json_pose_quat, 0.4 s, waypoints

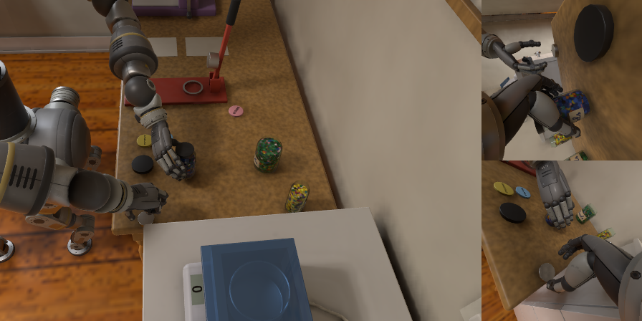R 503 -479 51, 0 0 -100, 87 49 0, 51, tips 12 8 105, 20 72 106, 5 71 105, -8 34 56, -18 33 50. L 594 -348 42, 76 -24 -61, 33 94 4, 73, tips 13 4 104, 17 -82 106, 3 -81 106, -11 -81 102, -23 -79 90. Camera 588 -945 835, 15 59 -79, 99 -13 9
{"right": {"position": [0.503, -0.479, 0.051], "rotation": [0.002, 0.507, 0.862, 0.000], "gripper": 0.051, "thumb": [0.012, 0.008, 0.105], "index": [0.020, 0.072, 0.106], "middle": [0.005, 0.071, 0.105], "ring": [-0.008, 0.034, 0.056], "little": [-0.018, 0.033, 0.050]}, "left": {"position": [0.594, -0.348, 0.042], "rotation": [0.439, 0.160, 0.882, -0.055], "gripper": 0.073, "thumb": [0.013, 0.004, 0.104], "index": [0.017, -0.082, 0.106], "middle": [0.003, -0.081, 0.106], "ring": [-0.011, -0.081, 0.102], "little": [-0.023, -0.079, 0.090]}}

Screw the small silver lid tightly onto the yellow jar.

{"right": {"position": [0.503, -0.479, 0.042], "rotation": [0.002, 0.503, 0.864, 0.000], "gripper": 0.046, "thumb": [0.012, 0.012, 0.105], "index": [0.020, 0.070, 0.106], "middle": [0.005, 0.068, 0.105]}, "left": {"position": [0.588, -0.347, 0.047], "gripper": 0.075, "index": [0.017, -0.083, 0.106], "middle": [0.003, -0.083, 0.106], "ring": [-0.011, -0.083, 0.102], "little": [-0.024, -0.082, 0.088]}}
